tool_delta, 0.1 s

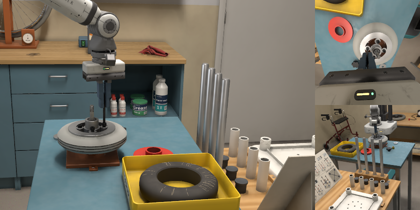R -140 367 1161, 1 100 1, -91 1 -41, 5. Base. Camera 534, 1 30 95, 100 -4 0

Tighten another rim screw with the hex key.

R499501501500500527495
